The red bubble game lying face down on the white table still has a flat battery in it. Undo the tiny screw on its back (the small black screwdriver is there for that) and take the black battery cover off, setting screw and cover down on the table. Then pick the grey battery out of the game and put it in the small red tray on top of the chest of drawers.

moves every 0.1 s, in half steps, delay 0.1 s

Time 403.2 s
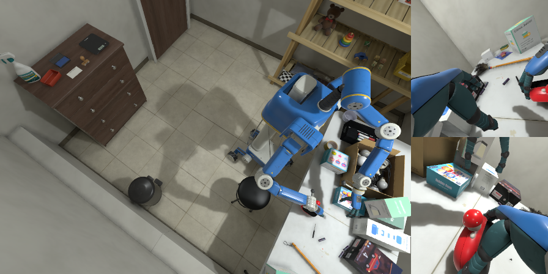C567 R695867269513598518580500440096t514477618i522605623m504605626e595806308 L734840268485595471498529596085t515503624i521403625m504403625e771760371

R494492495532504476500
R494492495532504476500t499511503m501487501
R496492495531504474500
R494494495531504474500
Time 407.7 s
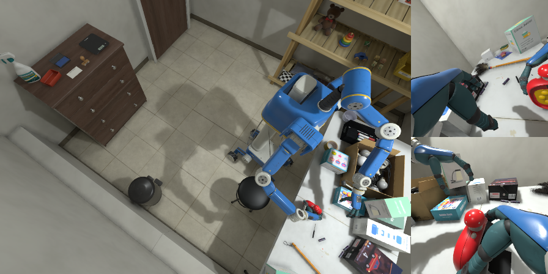C567 R695865269548568555575500434096t516476617i521604623m504604626e597815314 L734840268485595471498529596085t515503624i521403625m504403625e771760371

R508494511469498526500
R508494511469498526500
R510496513471498525500t498512504i499483504
R508498514471498525500
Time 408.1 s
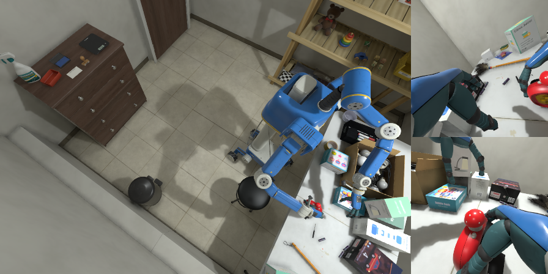C567 R697865270533586539576500435096t516476617i521604623m504604626e593806309 L735840268485595471498529596085t515503624i521403625m504403625e771760371

R508498514469498526500e507484482
R507500512468498524500e512498489
R508500511468498524500e516512495
R508502511469500526500e522524499
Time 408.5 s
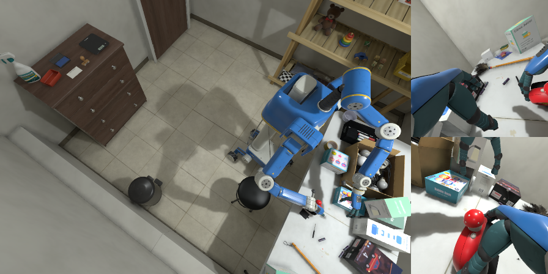C567 R698867272517596520577500436096t515476617i521604624m504604626e594802306 L735840268485595471498529596085t515503624i521403625m504403625e771760371

R508504511468500527500
R508504511467498525500
R508504511468498524500
R507506512468498524500
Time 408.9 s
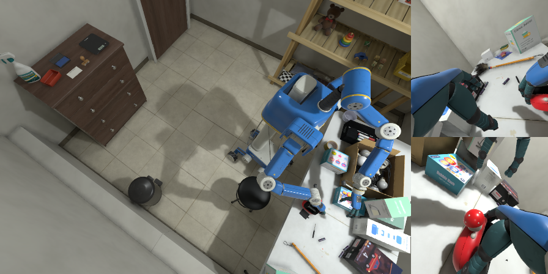C567 R699868273499600498578500437096t515476617i521604624m504604626e598807306 L735840268485595471498529596085t515503624i521403625m504403625e771760371

R506508511469498526500
R508508511469498526500
R508508511468498524500
R507510510468498524500
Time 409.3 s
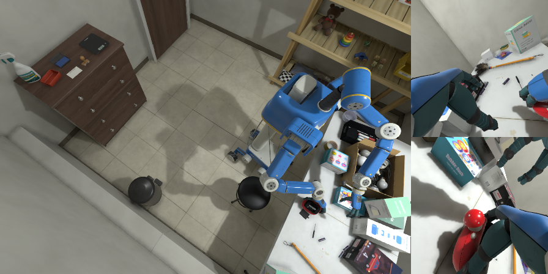C567 R699871274481596477578500438096t515476617i521604624m504604626e605813306 L735840268485595471498529596085t515503624i521403625m504403625e771760371

R504512509468498524500
R506512508468498524500
R506514511468498524500
R506514508470498523500
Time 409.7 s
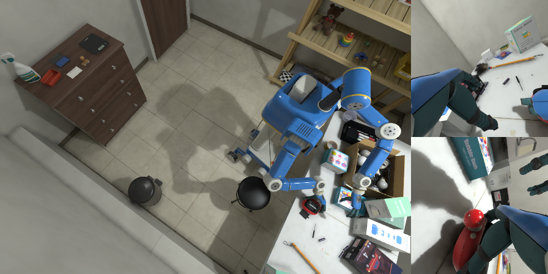C567 R700873274467584457579500439096t516476617i521604624m504604626e613820307 L735840268485595471498529596085t515503624i521403625m504403625e771760371

R503510508475500519500
R502504506481500515500e527510499
hold
R501498504497500502500
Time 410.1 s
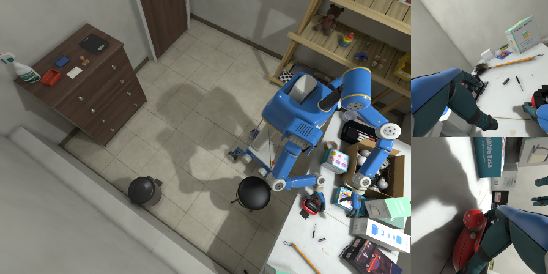C567 R700875275457571444579500439096t516476617i521604624m504604626e620824309 L735840268485595471498529596085t515503624i521403625m504403625e771760371

hold
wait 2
R501498502
R498502501
R500506503
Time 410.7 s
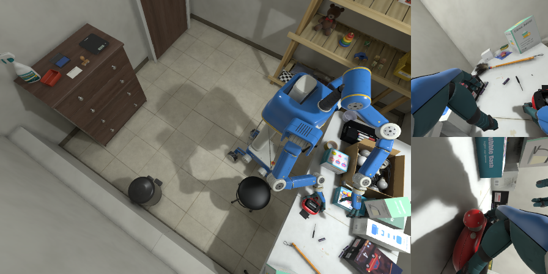C567 R700876275457571444579500439096t516476617i521604624m504604626e620824309 L735840268485595471498529596085t515503624i521403625m504403625e771760371

R500506503
R500502503
R500500503
R500500503
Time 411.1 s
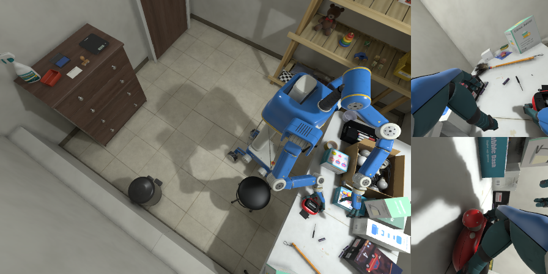C567 R700877275457570444579500439096t516475617i521604624m504604626e620824309 L735840268485595471498529596085t515503624i521403625m504403625e771760371

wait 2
Rt502506503i500491502m500495501
Rt501500500i500500501m500500501
Rt500498498i500502500m500502499
Rt501496497i500503499m500504498
R498500501t501493494i500507495m501513491
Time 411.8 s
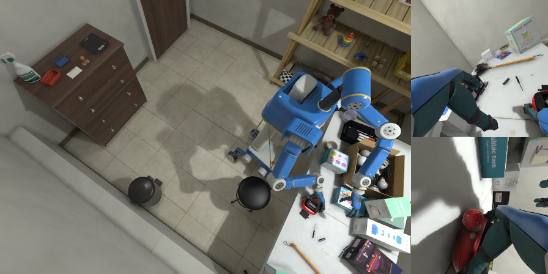C567 R701877275457571444579500439096t515473616i521609623m503606626e620824309 L735840268485595471498529596085t515503624i521403625m504403625e771760371

Rt497489487i500519485m501517489
Rt498491487i501519483m501514490
Ri500512488m500508495
Rt502499499i500501498
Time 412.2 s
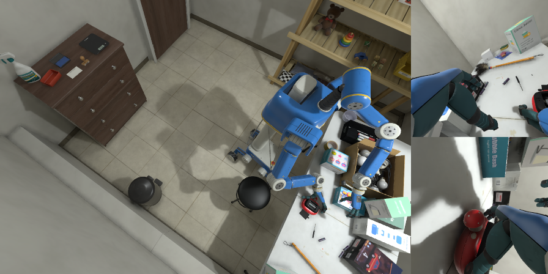C567 R700878275457571444579500439096t512464605i521626610m504622614e620824309 L735840268485595471498529596085t515503624i521403625m504403625e771760371

Rt503500501i500497504
hold
Rt501503504
Rt500505506i500499501
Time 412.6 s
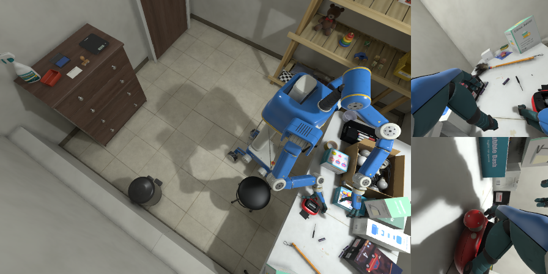C567 R700878275457571444579500439096t515465608i521624612m504624614e620824309 L735840268485595471498529596085t515503624i521403625m504403625e771760371

hold
hold
Rt500502501
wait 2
R500470503
R498442501500498500500
R498424497503494500500
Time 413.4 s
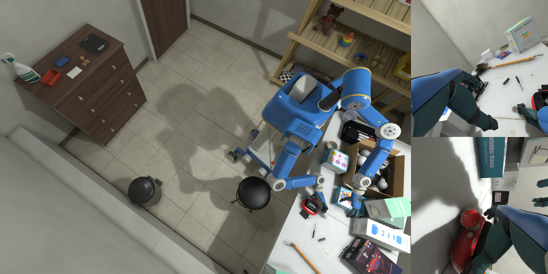C567 R700874275457571444579500439096t515470612i521624612m504624614e620824309 L735840268485595471498529596085t515503624i521403625m504403625e771760371

R496426491507488502500
R491444484512478503500
R486464478517470502500e453434465
R483474475520468503500
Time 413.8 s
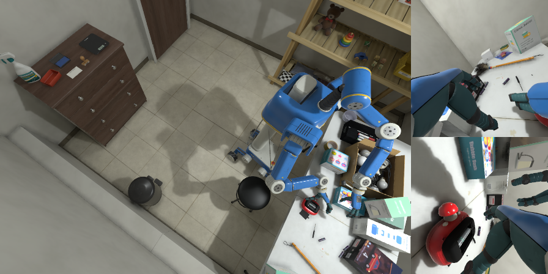C567 R699862272462574444586505449096t515470612i521624612m504624614e615817304 L735840268485595471498529596085t515503624i521403625m504403625e771760371

R485474474520468503500
R486476475520466503500
R485476474520466503500
R485476474520466503500
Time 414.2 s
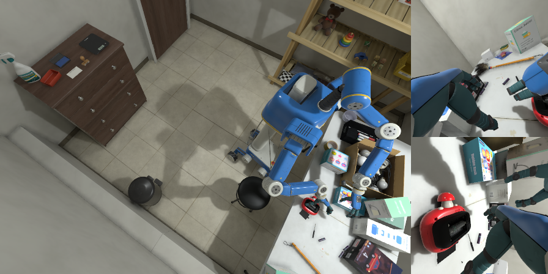C567 R697858267474580447595512471096t515470612i521624612m504624614e606802298 L734840268485595471498529596085t515503624i521403625m504403625e771760371

R486474475518468501500
R489478478516474501500
R491484484513480500500
R495490494508488501500
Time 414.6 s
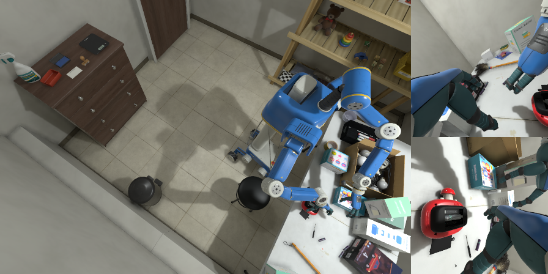C567 R694854261483586452599515493096t515470612i521624612m504624614e600787294 L734840268485595471498529596085t515503624i521403625m504403625e771760371

hold
hold
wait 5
Ri499499501m500499500
Rt500504503i498495504m500485503
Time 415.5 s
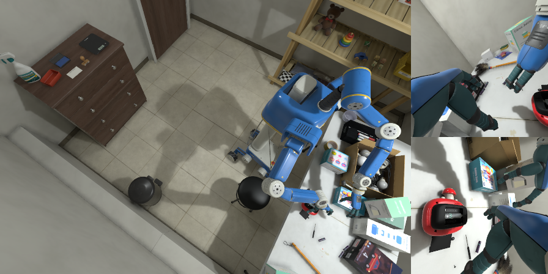C567 R694854261485587454599516497096t515470612i521624612m504624614e599783293 L735840268485595471498529596085t515503624i521403625m504403625e771760371

Rt502509507i496489508m500444496
Rt501514509i496485509m501430476
Rt499514508i496486507m502443462
Rt502510505
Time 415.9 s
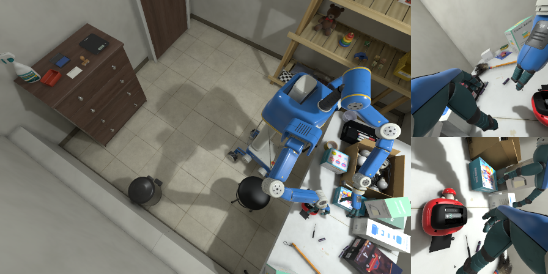C567 R694854261485587454599516497091t516480620i517611621m505560601e599783293 L735840268485595471498529596085t515503624i521403625m504403625e771760371

Rt500505502m501492485
Ri500499501m500498493
Rm500498495
hold
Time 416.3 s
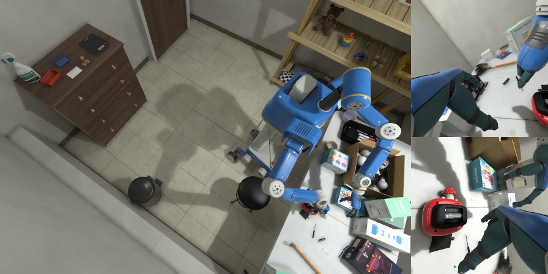C567 R694854261485587454599516497073t516488623i515606623m506545577e599783293 L735840268485595471498529596085t515503624i521403625m504403625e771760371

hold
Lt500501500i500498499
Lt500509498i500489496m500494498
Lt500521493i500477490m500483494
Lt500528486i500475487m500477490
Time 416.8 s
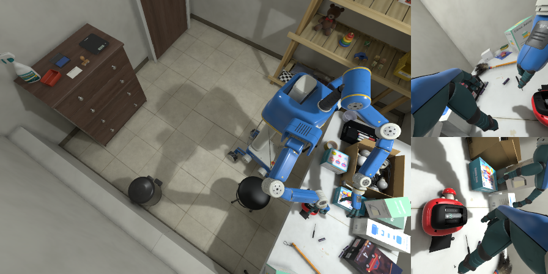C567 R694854261485587454599516497072t516488623i515605624m506543575e599783293 L735840268485595471498529596090t515505624i521400624m504402625e771760371

Lt500523485i500478485m500478488
Lt498513489i500487490m500482488
Lt500505494i500494495
Lt500502497
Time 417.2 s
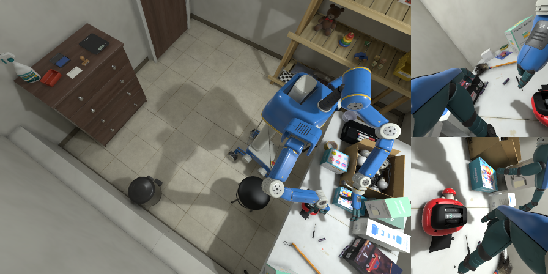C567 R694854261485587454599516497072t516488623i515605624m506543575e599783293 L735840268485595471498529596096t515534609i521372608m504375612e771760371

hold
R500496503503496500500t500517502i500489502 L495500506501496504500
R500496503508486501500 L487508510498490511500
R500494503514476502500t500515501i500487501 L478516514497484520500
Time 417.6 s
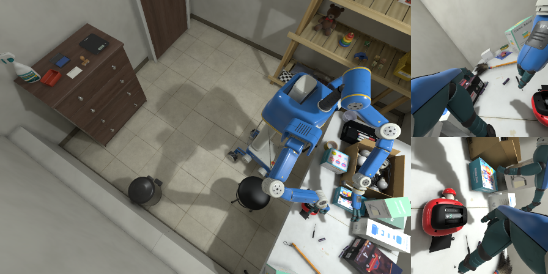C567 R694854261485588454599516498067t516491624i515603625m506543575e599783293 L734840268485595471497529596096t515536606i521371607m504370608e771760371

R500494503517470502500t500510500i500489500 L475522519495480526500
R500492500520466503500t500511500i500490500 L472524519495478529500
R500492500520466503500t500512500i500490500 L470526520493476530500e510588530
R500492500520466503500t500511500i500490500 L469524519493476530500e501582524
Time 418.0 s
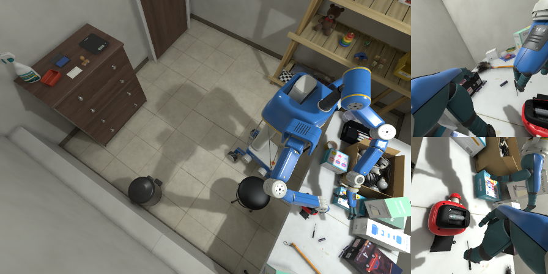C567 R694854261492592462597517519041t516509625i515586626m506543575e600776291 L729845271473590466480529594096t515536606i521371607m504370608e775774376

R500494503521466501500t500509500i500490500 L469526521494476532500e496586528
R501494502521464501500t500508500i500488500 L469526521496476531500
R503494500520464503500t500509500i500487500 L469526521495476529500
R504492502520464503500t500501499i500496499m500500499 L467526520493476530500
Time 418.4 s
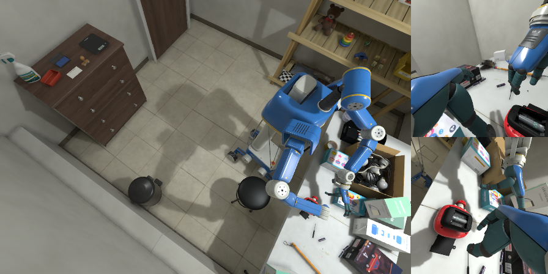C567 R694853261498597475589513544022t516521625i516574626m506543575e603777290 L722850274461582458458525587096t515536606i521371607m504370608e775791382

R502494503520466503500t500511497i501488497m500500498 L467526520493476530500
R501494502520466503500t500503499i500495499m500500499 L469526521495476529500
R501494502520464503500t500511497i501488497m500500498 L466526521495478529500
R505500506520468503500t501517495i502483494m500500497 L467526520493478530500
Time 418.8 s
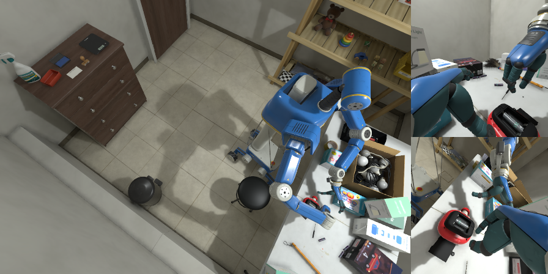C567 R695852261501599488575507566007t516530623i516562624m506543573e610782288 L715855277453571447439517578096t515536606i521371607m504370608e769808389

R510514520515474504500t499499501i499503501m500500501 L467526520494476532500e451566532
R513528530510484503500t500499501i500502501m500500501 L469530519495476529500
R515534536t499491503i498511504m500500503 L468534511495480524500
R515536539500498500500t500495502i499506502 L470540503496486518500
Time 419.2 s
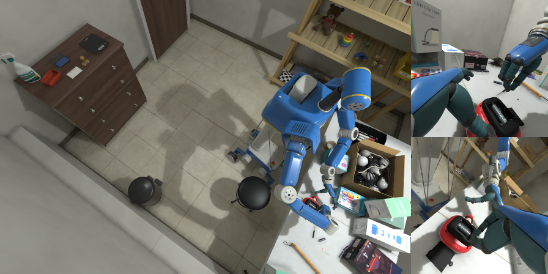C567 R697855265501600500562500579000t515535623i516557624m506543573e618788286 L709861280449558437425505566096t515536606i521371607m504370608e760822396

R515532539 L474542489
R512524529 L483536488
R506512515
hold
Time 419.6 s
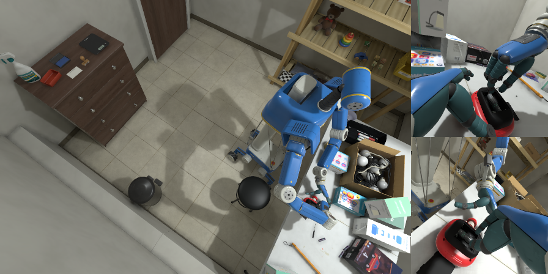C567 R700862272501600500561500579008t515530625i515562625m506543575e619792287 L704869279448553433421500561096t515536606i521371607m504370608e749829397

hold
hold
R500496503
hold
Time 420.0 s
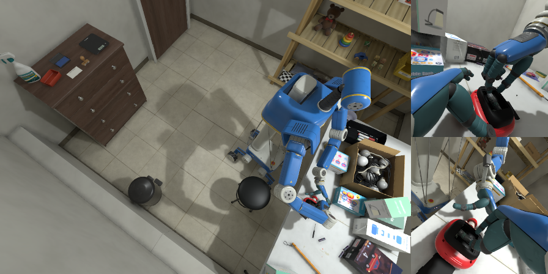C567 R700863272501600500561500579008t515530625i515562625m506543575e619792287 L703870279448553433421500561096t515536606i521371607m504370608e749829397

hold
hold
hold
L500496500
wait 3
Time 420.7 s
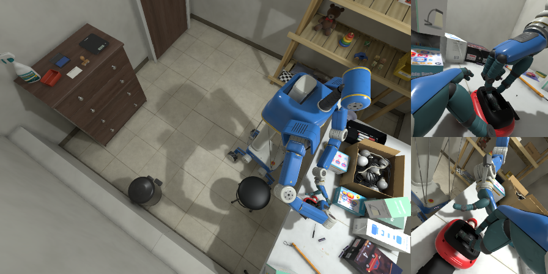C567 R700863272501600500561500579008t515530625i515562625m506543575e619792287 L704870278448553433421500561096t515536606i521371607m504370608e749829397

L492510493t500496504i500505504m501505504e486496485
L485524484t500496505e469496476
L480532477i500504504m500504504e463492468
L481530479t500498501i500501501m500501500e469488466
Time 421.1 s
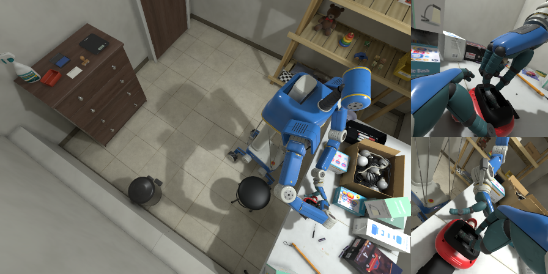C567 R700863272501600500561500579008t515530625i515562625m506543575e619792287 L702873276448553433421500561096t515533610i521375610m504374611e746828395

L489516488t500489506i500508504m500504502e481488475
L498504497t500498501i500502501m500501500
Lt500498501i500502501m500501501
Lt500501499
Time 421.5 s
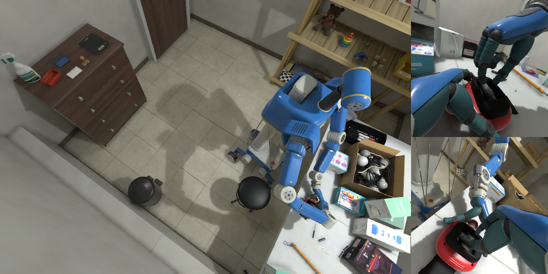C567 R700863272501600500561500579008t515530625i515562625m506543575e619792287 L700877273448553433421500561096t515528613i521379613m504376613e742826390

L500496503t500503498i500497498m500499500
Lt500499501i500501502m500503503
hold
Lt500498502i500503503m500504504
Li500505504m500504504
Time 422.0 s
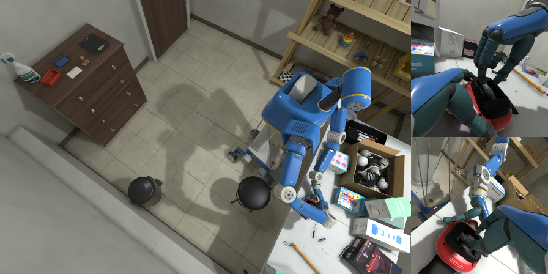C567 R700863272501600500561500579008t515530625i515562625m506543575e619792287 L700877273448553433421500561096t515528613i521379614m504378615e742826390

Lt500499501i500505503m500505503
Lt500498502i500506504m500506504
Lt500497502i500505503m500506503
Lt500496502i500504503m500505503
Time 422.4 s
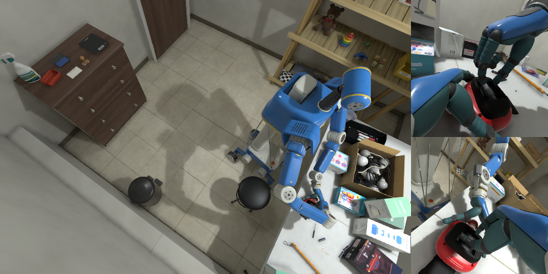C567 R700863272501600500561500579008t515530625i515562625m506543575e619792287 L700877273448553433421500561096t515526615i521384618m504384619e742826390

Lt500496502i500505503m500505503
Lt500496502i500505503m500504503
Lt500496502i500506503m500505502
Lt500496502i500501500m500505502
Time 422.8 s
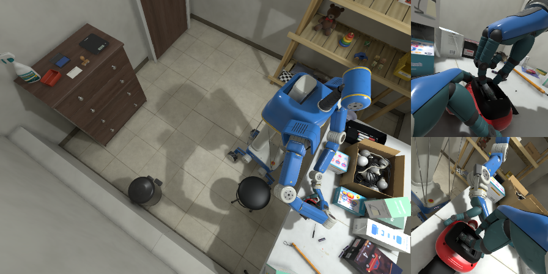C567 R700863272501600500561500579008t515530625i515562625m506543575e619792287 L700877273448553433421500561096t515521618i521389622m504389623e742826390

Li500504501m500502500
Lt500487504i500511503m500505501
Lt500478505i499518505m500509501
Lt499477505i499519505m500510501
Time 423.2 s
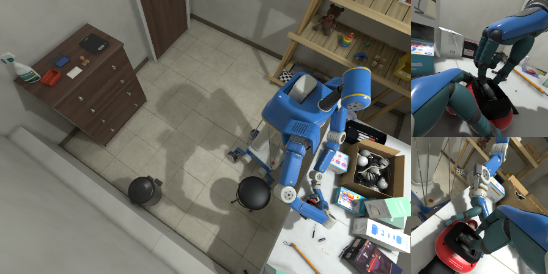C567 R700863272501600500561500579008t515530625i515562625m506543575e619792287 L700877273448553433421500561096t516518620i522391622m504390624e742826390

Lt498477504i499521506m500513502
hold
hold
hold
R501506494t500502500i500499500
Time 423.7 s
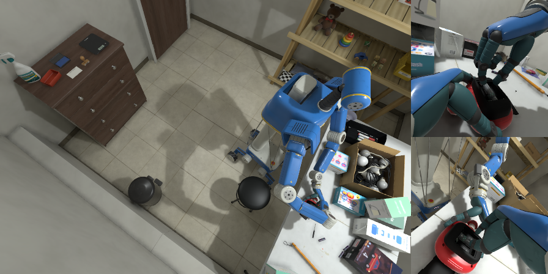C567 R700863272501600500561500579008t515530625i515562625m506543575e619792287 L700877274448553433421500561096t516517620i522391623m504391624e742826390

R503514490500498500500
R503518490
R502516496
R500514500 Lt496477504m501513502
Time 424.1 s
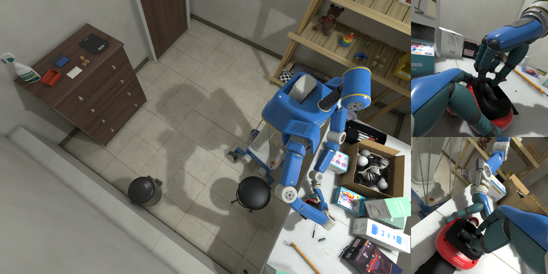C567 R700866270501600500560500580006t515532625i516562625m506543575e621794287 L700877273448553433421500561096t517517620i522391623m504391624e742826390

R500512503
R500514503
R500514503
R500512503i499503501
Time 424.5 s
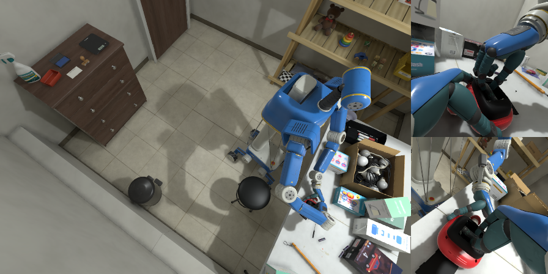C567 R700869270501600500560500580003t515533624i516558625m506543575e622795288 L700877274448553433421500561096t516517620i522391623m504391624e742826390

Ri499505501 L498500501500500500500
hold
Rt500497500i499506501
Ri499507501
hold
Rt499496501i498508502
Rt501512496i501491497m500500498
R500512503t503527489i505476489m500500497 Lt496478504i498521505m501513502
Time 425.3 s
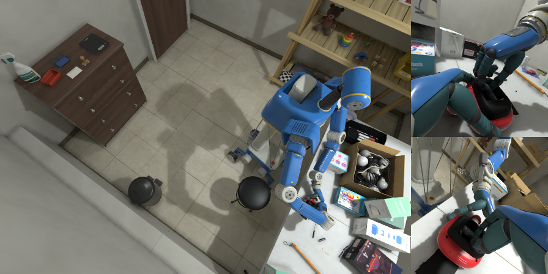C567 R700869270501600500560500580002t515534624i516558624m506543575e622796288 L700877274448553433421500561096t516517620i522391623m504391624e742826390

Rt505539479i507465479m500500497
Rt505538480m500500497
Ri507467480m500500497
Rt504535482i506470482m500500497
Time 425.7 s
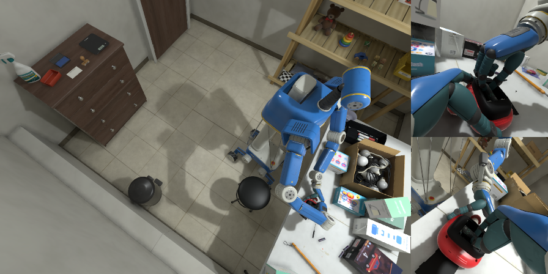C567 R700869270501600500560500580000t516536623i517556624m506544571e622796288 L700877274448553433421500561096t516517620i522392623m504391625e742826390

Rt504531485i505474486m500500497
Rt503527488i504478489m500500497
Rt502522491i503482492m500500497
Rt501517494i502486495
Rt501512496i502491497m501500500
hold
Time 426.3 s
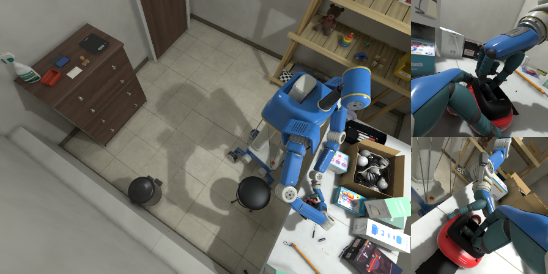C567 R700869270501600500560500580000t516535623i516556624m506544566e622796288 L700877274448553433421500561096t516517620i522392623m504391625e742826390

R498506504t501513496i502489496m500500502
R498502504t501514495
R498498504t501515495i501488495
R500494503t502516495i502487495
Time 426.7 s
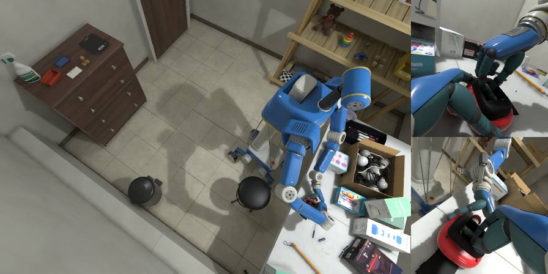C567 R700869270501600500560500580001t515535623i516557624m507544568e622796288 L700877274448553433421500561096t516518620i522392623m504391625e742826390

R500492503
R500490503t502514496i502489496
R500490503t501508498i501495498
R500494503t500501500i500502501m500500501
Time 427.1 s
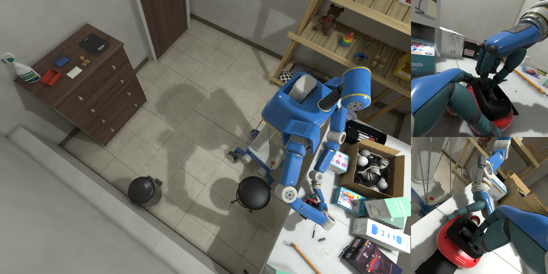C567 R700867270501600500560500580000t516540622i517552623m507544568e622795287 L700877274448553433421500561096t516518620i522392623m505391625e742826390

R500494503t500501500i500501501m500500502 Lt495478504i498521505m502513502
R500492503t500502499i500499500
Rt500504499i500496499
Rt500505499i500496499
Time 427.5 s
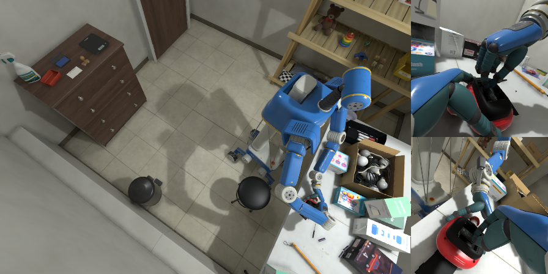C567 R700867270501600500560500580000t516541622i517553624m507544570e621794287 L700877273448553433421500561096t515518620i522392623m505391625e742826390

Rt501506498i501495498
Rt500499502i500501502m500500505
Rt500499502
Rt500500501i500499501
Rt500503499i500495499
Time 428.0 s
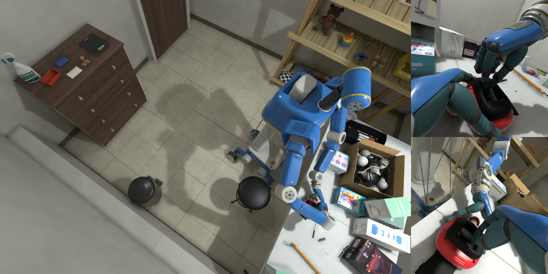C567 R700866270501600500560500580000t516540624i517554626m507544574e621794287 L700877273448553433421500561096t515518620i522392623m505392625e742826390

R500494500t500501500i500497500 Lt497478504i497521505
R499488498t499491501i499508501
R499486498t500481500i499519500e501488494
R496488498t500479500i499524500
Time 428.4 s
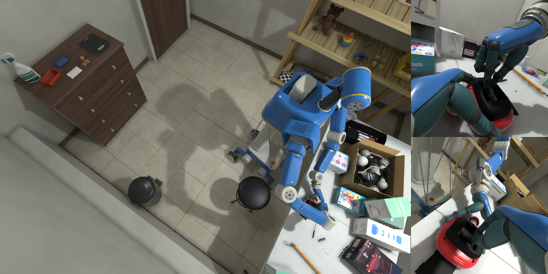C567 R700866270501600500560500580000t515539625i516555626m507544575e621794287 L700877273448553433421500561096t515518620i522392623m505392625e742826390

R495490496i499518498
R494494495i500508499
R495496494i500501499
R495498494
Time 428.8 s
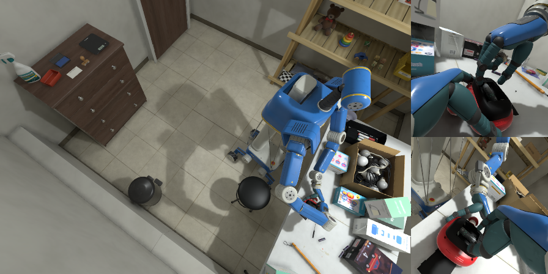C567 R699864269501600500560500580026t515519625i515576626m507544575e621792287 L700877273448553433421500561096t515518620i522392623m505392625e742826390

R496498495
R496498498
R496498498
hold
